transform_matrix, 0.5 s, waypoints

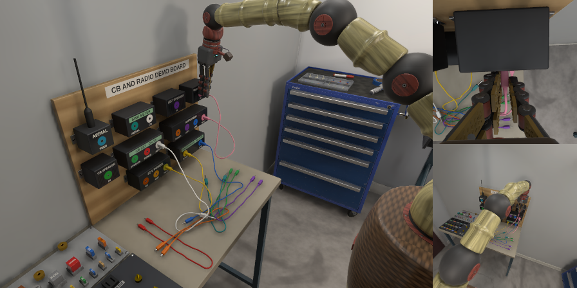R 878 -62 343, 16 1 -99, 10 -99 0, 10. Camera 158 736 743, 55 -66 -52, -77 -64 1
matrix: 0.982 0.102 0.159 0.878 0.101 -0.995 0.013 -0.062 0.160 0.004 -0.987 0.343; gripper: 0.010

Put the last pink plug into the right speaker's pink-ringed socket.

matrix: 0.981 0.103 0.167 0.877 0.102 -0.995 0.015 -0.062 0.168 0.002 -0.986 0.343; gripper: 0.023
